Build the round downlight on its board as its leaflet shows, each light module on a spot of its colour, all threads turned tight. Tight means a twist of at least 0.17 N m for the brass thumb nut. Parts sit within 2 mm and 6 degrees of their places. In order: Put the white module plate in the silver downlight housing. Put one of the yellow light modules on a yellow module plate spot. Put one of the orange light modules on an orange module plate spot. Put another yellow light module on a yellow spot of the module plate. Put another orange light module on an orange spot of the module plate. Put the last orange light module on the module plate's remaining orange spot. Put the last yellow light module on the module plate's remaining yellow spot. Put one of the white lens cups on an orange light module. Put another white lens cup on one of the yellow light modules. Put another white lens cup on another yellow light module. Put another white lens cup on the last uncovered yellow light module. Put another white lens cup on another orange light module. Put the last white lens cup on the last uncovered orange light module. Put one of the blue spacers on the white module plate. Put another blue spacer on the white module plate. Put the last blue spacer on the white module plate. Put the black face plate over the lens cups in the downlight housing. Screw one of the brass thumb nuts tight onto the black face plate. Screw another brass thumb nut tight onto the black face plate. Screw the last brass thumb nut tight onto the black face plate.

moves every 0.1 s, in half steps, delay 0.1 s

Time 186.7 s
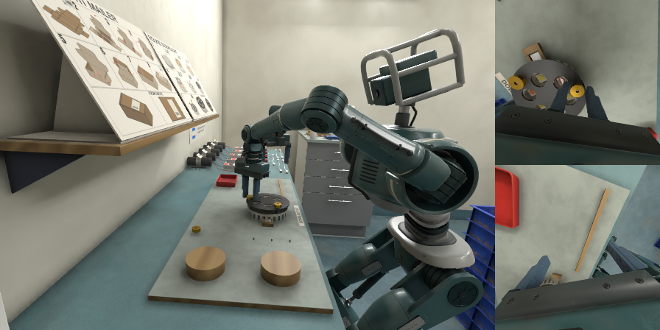C514 R531569519500600500589500545110e586510571 L505583456499600500415500553032e541505394

L500500500500406500483
L502500501500482500500
L500500500500564500500
L498500499500602500500
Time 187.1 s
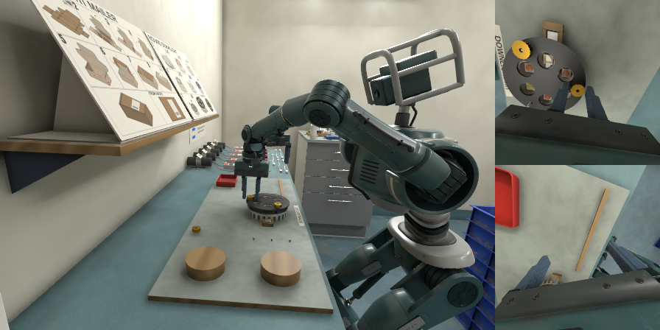C514 R531569519500600500589500545110e586510571 L505583456500600500402500520032e543502397

L500500500498608499500
L500500500498608499500e489518488
L500500500500608500500
L500500500500608500500
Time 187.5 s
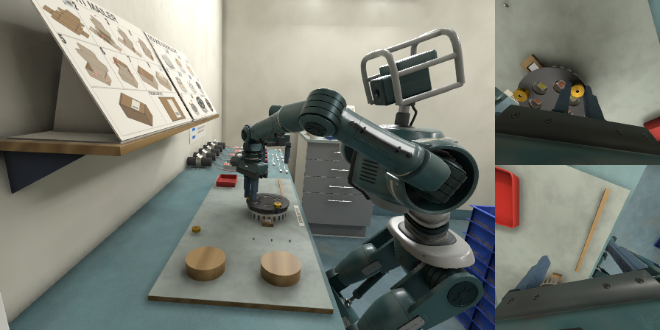C514 R531569519500600500589500545110e586510571 L505583456499600500447500585024e540507393

L500500500498608499500
L500500500498608499500
L500500500498608499500
L501500498498608499500
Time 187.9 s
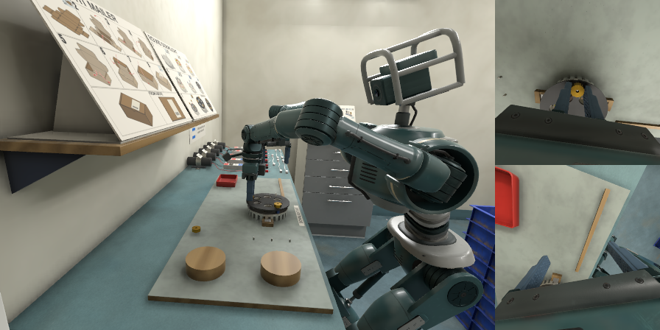C514 R531569519500600499589500545110e586510571 L505583456499600500525500597024e538512391

L501500498498608499500
L501500498498608499500e495514496
L501500498498608499500
L501500498498608499500
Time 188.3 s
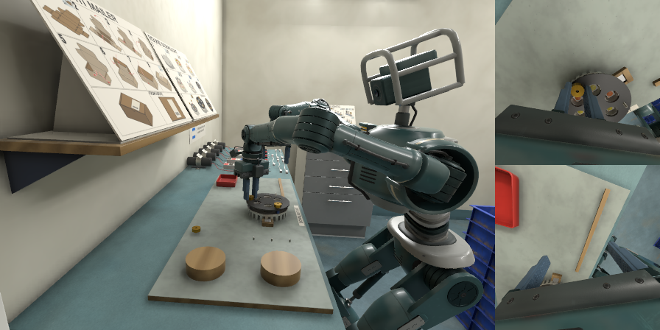C514 R531569519500600499589500545110e586510571 L505583456499600500588500548024e537516389

L501500498498608499500
L501500498498608499500
L500500497498608499500
R500500500 L498500499498608499500e497510500
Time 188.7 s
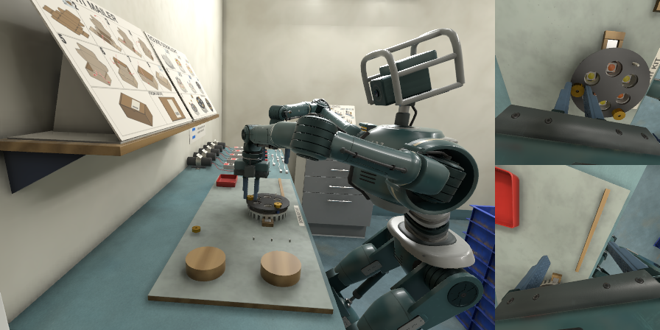C514 R531569519500600499589500545110e586510571 L505583456499600500595501469024e535520388

L498500499498608499500
L498500499498608499500
L498500499498608499500
L498500499498608499500
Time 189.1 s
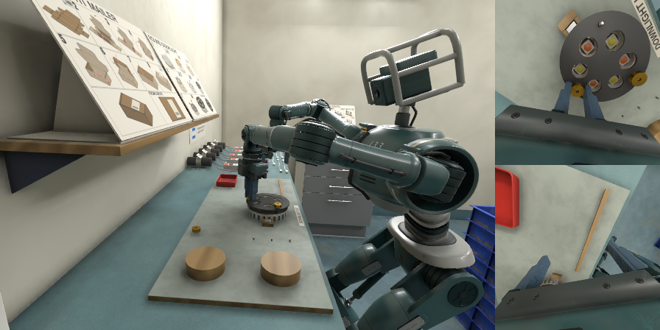C514 R531569519500600499589500545110e586510571 L505583456500600500543500410024e535523387

L498500499500608500500
L498500499500608500500e498506499
L498500499500608500500
L500500500499608502500
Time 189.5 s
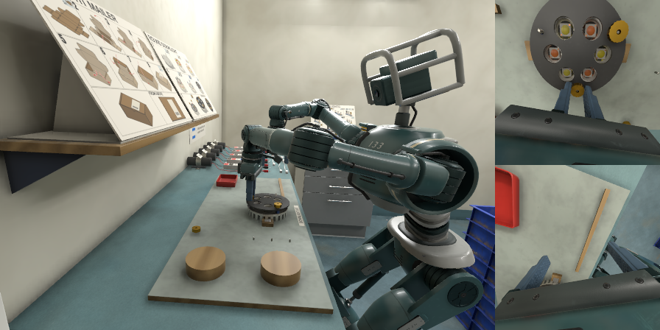C514 R531569519500600499589500545110e586510571 L505583456500600500464500407024e534526387

L500500500497602500500
L500500500498564499500
hold
hold
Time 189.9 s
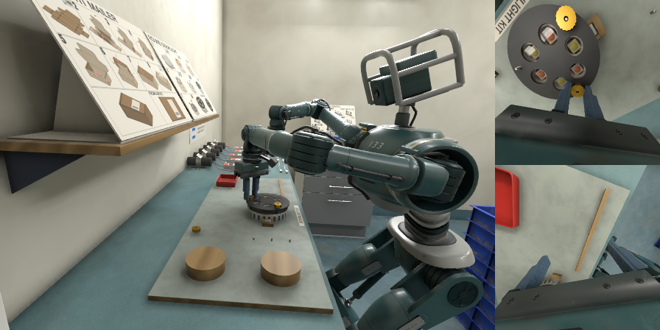C514 R531569519500600499589500545110e586510571 L505583456500600500418500442024e534528387

L500500500500500500500
L500500500500500500510
L500500500500500500508
hold
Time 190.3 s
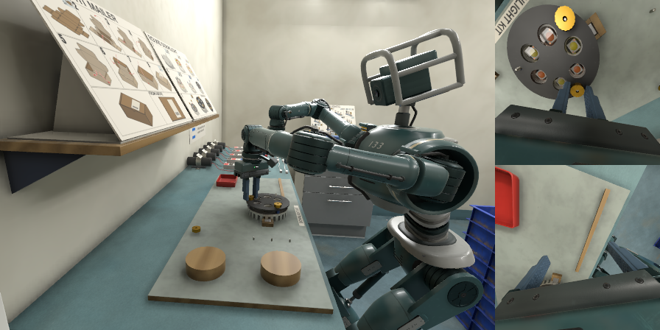C514 R531569519500600500589500545110e586510571 L505583456500600500418500442032e534528387

hold
L500500500500492500500
L500500500500454500500
L500500500502412501500
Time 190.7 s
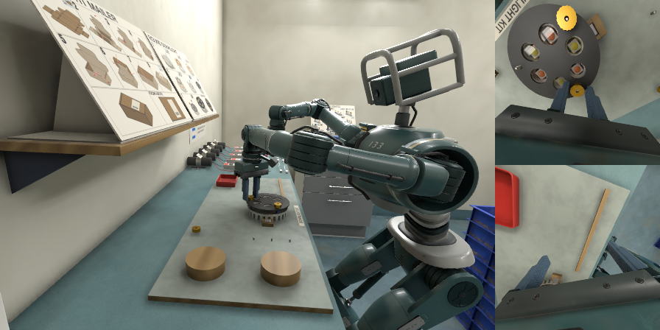C514 R531569519500600500589500545110e586510571 L505583456500600500422500437032e534528387

L500500500502394501500e503484500
L500500500500390500500
L499500502500390500500
L499500502502390501500
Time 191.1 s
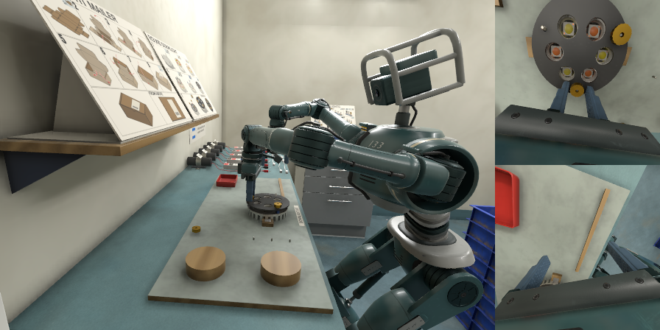C514 R531569519500600500589500545110e586510571 L505583456500600500490500400032e534525387

L500500500502392501500
L501500498500398500500
L500500500500436500500e503488503
hold
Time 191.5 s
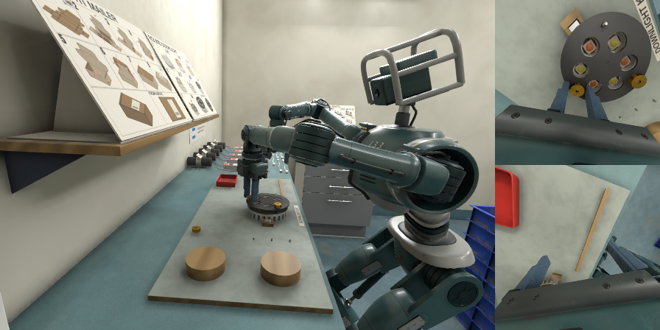C514 R531569519500600500589500545110e586510571 L505583456500600500563500423032e535523387

L500500500500496500500
L500500500500500500500
L500500500500502500483
hold
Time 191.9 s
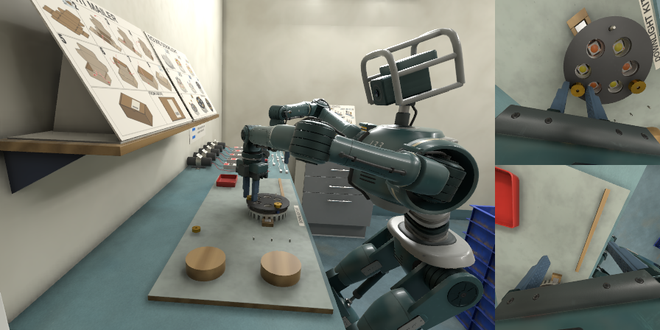C514 R531569519500600500589500545110e586510571 L505583456500600500565500424031e535522387

L502500501500500500500
hold
L500500500500520500500
L500500500500558500500
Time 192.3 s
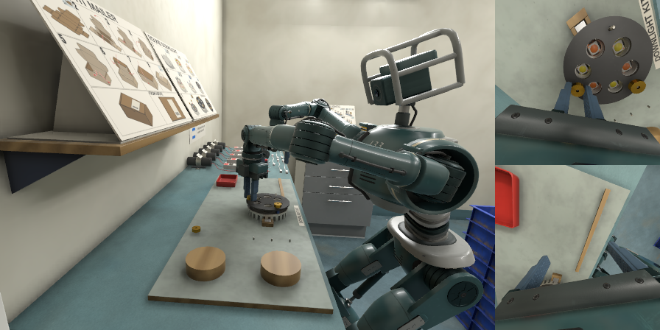C514 R531569519500600500589500545110e586510571 L505583456500600500563500422024e535522387

L500500500500584500500
L500500500498592499500
L500500500498592499500
L500500500498594499500
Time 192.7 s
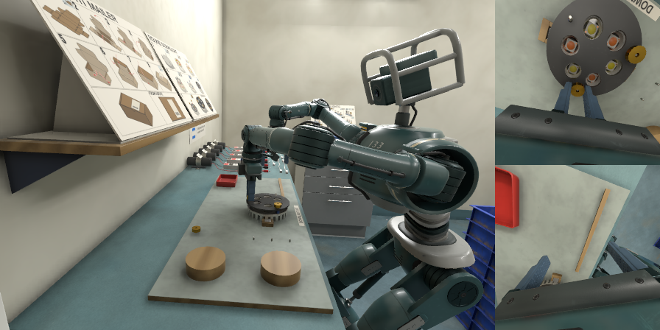C514 R531569519500600500589500545110e586510571 L505583456500600500507500400024e534525387

L501500498498594499500
L501500498498594499500e500502500
L501500498498572499500
L501500498500534500500
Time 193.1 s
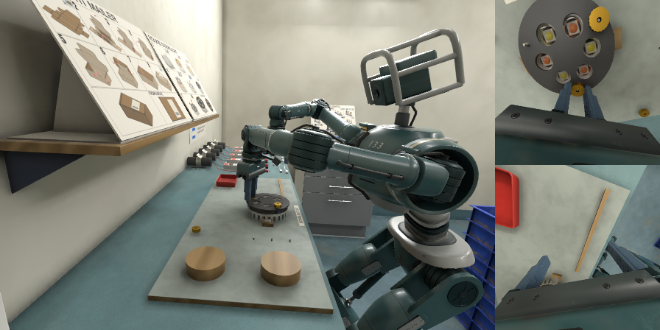C514 R531569520500600499589500545110e586510571 L505583456500600500442500419024e534527387

hold
hold
L501498498498500499510
L501498498498500499507
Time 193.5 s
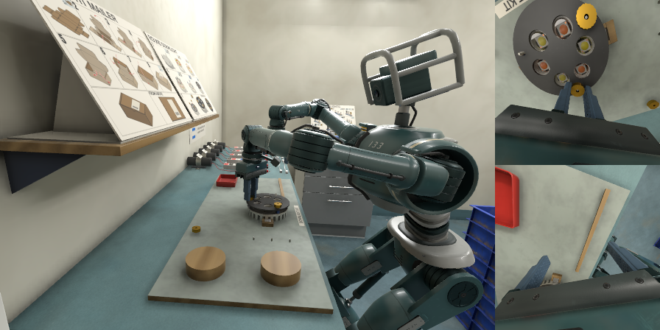C514 R531569519500600499589500545110e586510571 L505583456500600500435500424024e534527387

hold
L500500500500498500500
L500502500500490500500
L500500500500452500500
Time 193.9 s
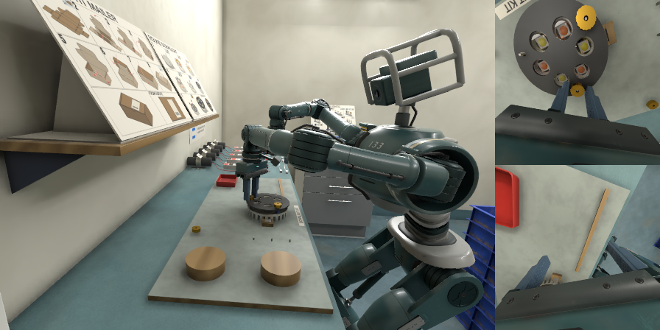C514 R531569519500600500589500545110e586510571 L505583456500600500436500423031e534527387

L500500500500412500500
L500500500502394501500
L500500500502390501500
L500500500500390500500e503484503
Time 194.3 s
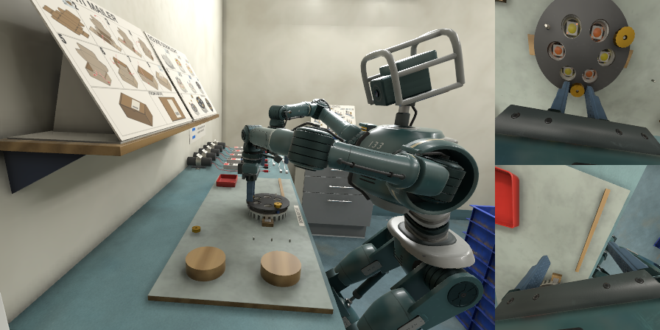C514 R531569519500600500589500545110e586510571 L505583456500600500495500400031e534526387

L499500502500396500500
L500500500500436500500
L500500500500478500500
hold
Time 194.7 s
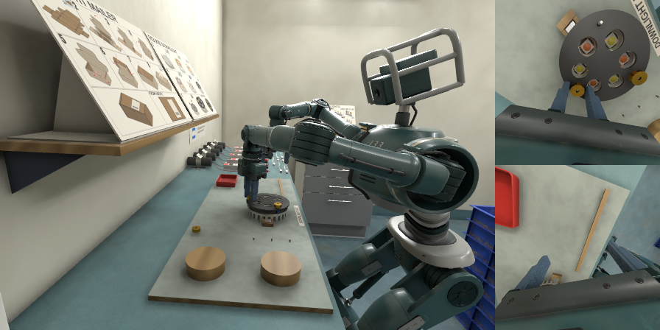C514 R531569519500600500589500545110e586510571 L505583456500600500552500415031e535523387

hold
L500500500500500500484
hold
hold
hold
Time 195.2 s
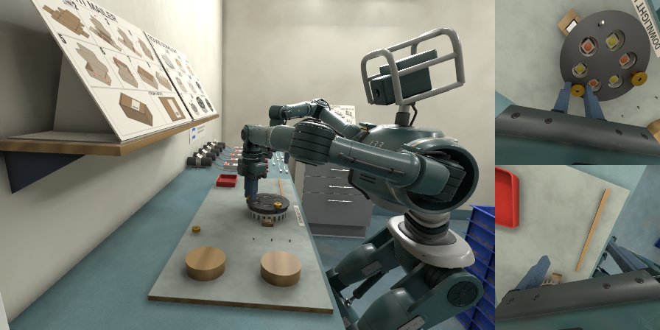C514 R531569519500600500589500545110e586510571 L505583456500600500552500415024e535523387

L500500500500508500500
L500500500500546500500
L500500500500588500500
L500500500500606500500
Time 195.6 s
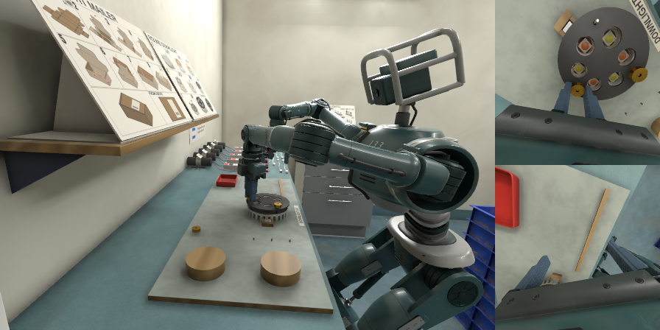C514 R531569519500600499589500545110e586510571 L505583456500600500539500408024e534524387

L500500500500610500500
L500500500498612499500
L500500500498604499500e500504500
L500500500500564500500
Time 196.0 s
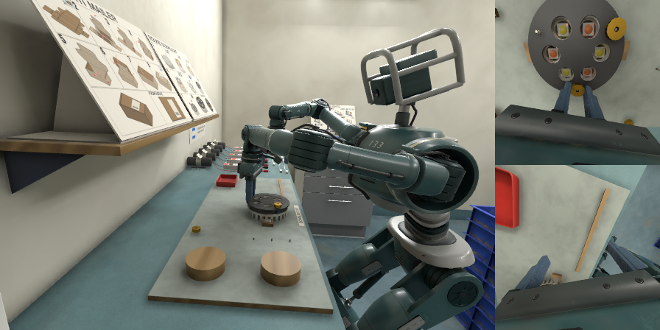C514 R531569519500600500589500545110e586510571 L505583456500600500460500408024e534527387

L500500500500524500500
hold
hold
L500500500500498500510
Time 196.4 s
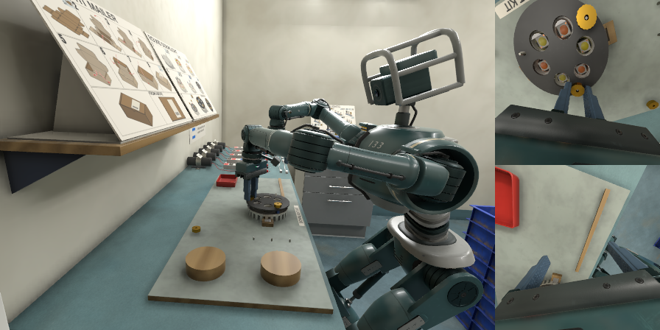C514 R531569519500600499589500545110e586510571 L505583456500600500435500424024e534527387

L500500500500498500507
L500500500500500500500
hold
L500500500500492500500
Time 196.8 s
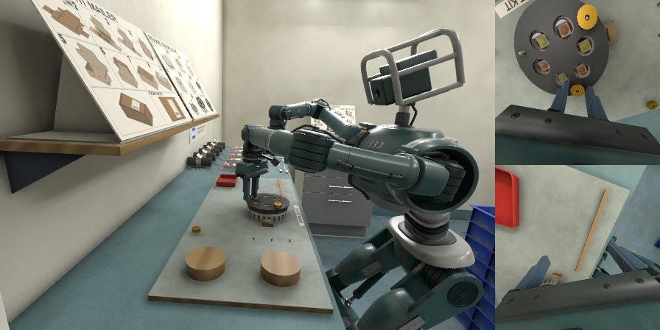C514 R531569519500600500589500545110e586510571 L505583456500600500436500423031e534527387

L500500500500454500500
L500500500500412500500
L500500500500394500500
L500500500500390500500
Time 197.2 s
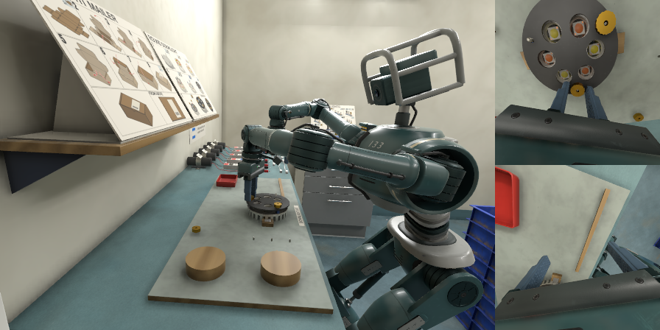C514 R531569519500600500589500545110e586510571 L505583456500600500465500406031e534526387

L500500500502388501500e504482501
L500500500502396501500
L501500498500436500500
L500500500500478500500
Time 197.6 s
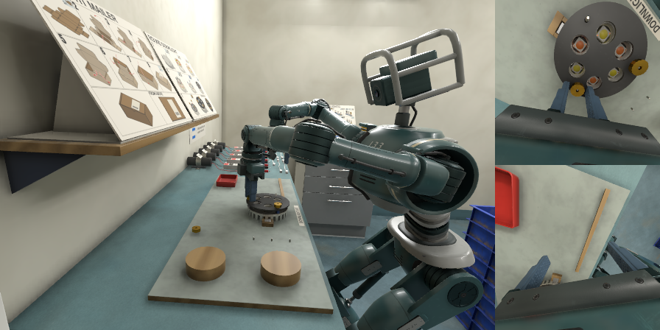C514 R531569519500600500589500545110e586510571 L505583456500600500544500410031e535523387

hold
L500500500500500500500
L500500500500500500484
hold
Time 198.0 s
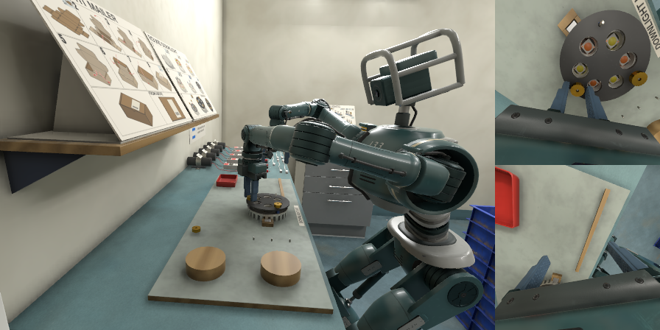C514 R531569519500600500589500545110e586510571 L505583456500600500553500415026e535523387

hold
hold
L500500500500508500500
L500500500500546500500
